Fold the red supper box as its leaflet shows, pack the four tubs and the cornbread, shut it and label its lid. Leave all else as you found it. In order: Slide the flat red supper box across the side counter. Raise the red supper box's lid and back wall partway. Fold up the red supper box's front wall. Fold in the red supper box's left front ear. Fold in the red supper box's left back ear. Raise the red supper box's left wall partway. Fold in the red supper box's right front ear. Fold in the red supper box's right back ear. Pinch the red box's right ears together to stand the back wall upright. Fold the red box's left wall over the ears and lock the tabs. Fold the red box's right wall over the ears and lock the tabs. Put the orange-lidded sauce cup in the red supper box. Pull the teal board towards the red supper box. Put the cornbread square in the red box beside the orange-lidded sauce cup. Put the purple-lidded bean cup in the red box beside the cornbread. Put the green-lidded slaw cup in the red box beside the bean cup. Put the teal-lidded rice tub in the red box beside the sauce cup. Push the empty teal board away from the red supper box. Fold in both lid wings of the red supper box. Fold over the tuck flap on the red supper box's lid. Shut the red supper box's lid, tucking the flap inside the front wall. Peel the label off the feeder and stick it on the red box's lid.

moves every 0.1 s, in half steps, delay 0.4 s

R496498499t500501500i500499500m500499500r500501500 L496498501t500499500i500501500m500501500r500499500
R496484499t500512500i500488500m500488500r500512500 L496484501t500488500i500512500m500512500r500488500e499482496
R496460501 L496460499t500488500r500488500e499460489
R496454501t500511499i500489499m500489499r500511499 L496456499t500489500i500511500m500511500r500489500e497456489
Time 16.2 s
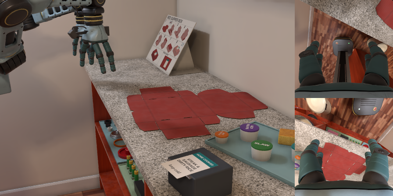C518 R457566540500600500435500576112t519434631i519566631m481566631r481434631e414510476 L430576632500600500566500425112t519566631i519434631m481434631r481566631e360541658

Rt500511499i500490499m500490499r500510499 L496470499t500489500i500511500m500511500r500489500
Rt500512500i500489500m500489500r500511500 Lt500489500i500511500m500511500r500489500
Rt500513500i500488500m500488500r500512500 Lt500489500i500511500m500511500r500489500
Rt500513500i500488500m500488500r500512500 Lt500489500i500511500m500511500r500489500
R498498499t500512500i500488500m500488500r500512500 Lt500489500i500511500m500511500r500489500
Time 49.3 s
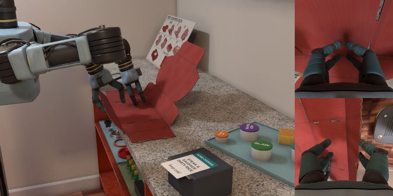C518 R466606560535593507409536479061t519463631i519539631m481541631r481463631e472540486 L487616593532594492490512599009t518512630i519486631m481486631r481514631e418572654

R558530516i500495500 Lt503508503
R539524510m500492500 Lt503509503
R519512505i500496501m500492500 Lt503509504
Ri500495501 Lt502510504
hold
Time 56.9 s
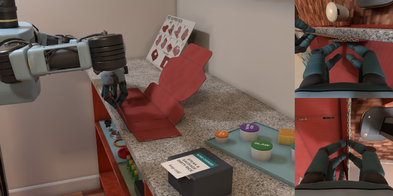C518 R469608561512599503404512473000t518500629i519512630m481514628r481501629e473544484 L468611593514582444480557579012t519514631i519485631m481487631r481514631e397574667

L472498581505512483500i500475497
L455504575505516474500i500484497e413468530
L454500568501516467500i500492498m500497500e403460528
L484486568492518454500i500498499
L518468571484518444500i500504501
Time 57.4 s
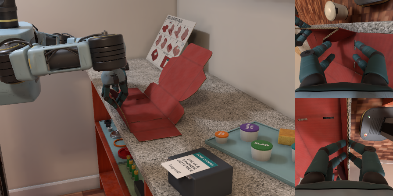C518 R469608561512599503404512473000t519500629i519512630m481514628r481501629e473544484 L468610604516582445485557580060t519536631i519459631m481466631r481534631e393572669

L545458577480518437500i500511502
Rm500470481r500529477 L560458578478516436500i500512502
L572472571482512445500i500509502
L583488560485508457500
L592510542491504473500
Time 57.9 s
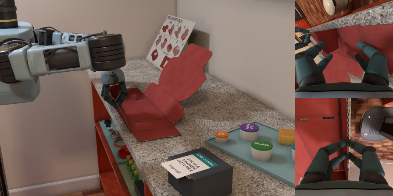C518 R469608561512599503404512473000t519500629i519512630m481514628r481501629e473544484 L465607620534570438515561577071t519538631i519451629m481462631r481538631e374565675

L597524524495502486500
L590530497e591540471
L580530472
L562524448
L542518437
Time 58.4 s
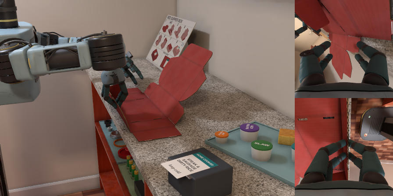C518 R469608561512599503404512473000t519500629i519512630m481514628r481501629e473544484 L483603635549548427543560568060t519538631i519461631m481462631r481538631e378571673

L506506441
L469496454
L446482463
L444470462
L455462451
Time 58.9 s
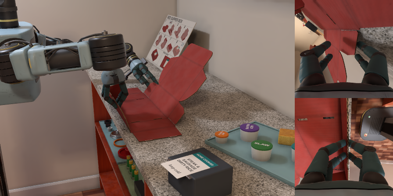C518 R469608561512599503404512473000t519500629i519512630m481514628r481501629e473544484 L498609627549547426543560567060t519538631i519462631m481462631r481538631e394578667

L471464440e485480510
L488472430
L501482428
Rt500520487m499470480r499529478 L517494428
L530506434
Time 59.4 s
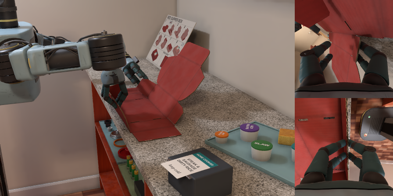C518 R469608561512599503404512473000t519499629i519512630m481514628r481501629e473544484 L488604618550547427543560568061t519539631i519462631m481462631r481538631e386576670

L542518443r500497500
L547526457501500498500
L534522474r500497501
hold
hold
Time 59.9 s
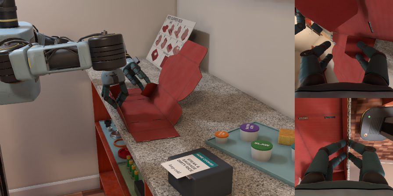C518 R469608561512599503404512474000t519500629i519512630m481513628r481500629e473544484 L491602603549547427543560568060t519538631i519462631m481462631r481540631e390576669

L498498499r500501500
hold
L496496501
L475484514
L454474531r500502500
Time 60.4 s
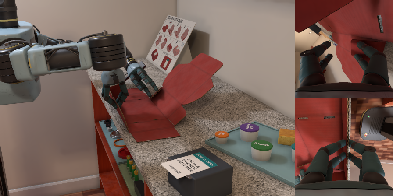C518 R469608561512599503404512474000t519499629i519512630m481513628r481500629e473544484 L497606599550547427543560568060t519538631i519462631m481462631r481537632e397579665

L447472552r500502499e446472531
L451480567e445474527
L460484578e451474522
L465482584
L460472585499500504500
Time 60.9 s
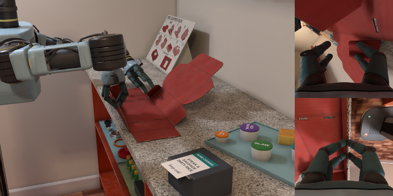C518 R470608561512599503404512474000t519499629i519512630m481513628r481500629e473544484 L492603602550547427543559568060t519538631i519462631m481462631r481538631e394578667

L454464585501496513500r500499501
L446462583504488532500
L443464580509480552500
L443472572510474569500
L445478564513470576500
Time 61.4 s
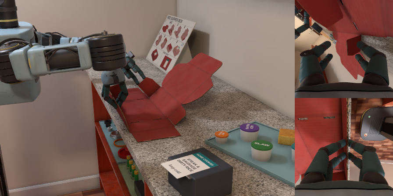C518 R469608561512599503404512474000t519499629i519512630m481513628r481500629e473544484 L483598620550548427542560568060t519538631i519462631m481462631r481539631e381571672

L448484561511468580500
L454484556513470576500
L467488539508480554500
L483492518505490526500
L493498502
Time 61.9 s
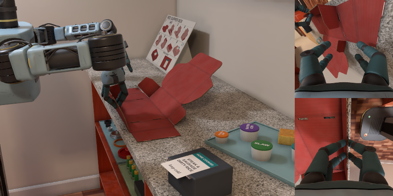C518 R469608561512599503404512474000t519499629i519512630m481513628r481500629e473544484 L470592638535571439501565576060t519538631i519462631m481462631r481538632e375562675

L497498497501500502500
hold
L499498498
L501500498
R500496494506500502500 L501508498
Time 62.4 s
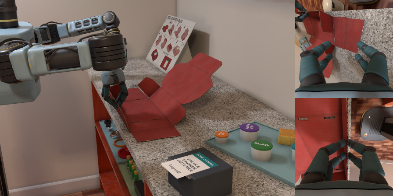C518 R469608561512599503404512474000t519499629i519512630m481513628r481500629e473544484 L465591644519582445473558577060t519538631i519462631m481462631r481538632e379560675

R500492492510500503500 L501516496500502500500
R501490488514500504500 L502522494
R501490488514500504500 L504528495500504500500
R503490488515500504500 L505542495
R503490490515500504500 L506558493500504500500
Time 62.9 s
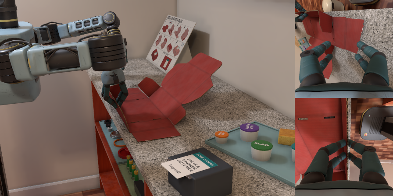C518 R469607561511599505404512474000t519499629i519512630m481513628r481501629e473544484 L465592645519582445473558577060t519538631i519462631m481462631r481538632e379561675

L505570489
L502570484e505514497
L506552471502500499500
R499500498 L512530456
Rt501520488i499463472m499470479r499529477 L515512444
